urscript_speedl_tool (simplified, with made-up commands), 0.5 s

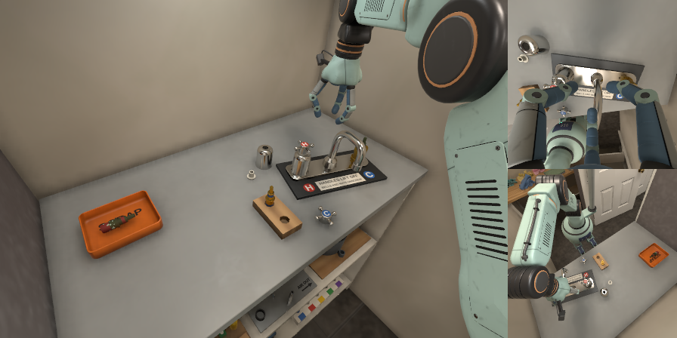R 225 311 617, 0 100 0, 100 1 -7, 50, tips 0 -33 147, 28 16 147, -29 16 146. Base. Camera 490, 3 64 77, 100 -5 0

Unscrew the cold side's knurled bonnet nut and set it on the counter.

speedl(in_tool([0.040, 0.204, 0.017, 0.00, -0.01, 1.70]), a=5)
rq_move(165)
set_thumb([0.000, 0.000, 0.000])
set_index([0.000, 0.000, 0.000])
set_middle([0.000, 0.000, 0.000])
set_base([0.000, 0.000, 0.000])
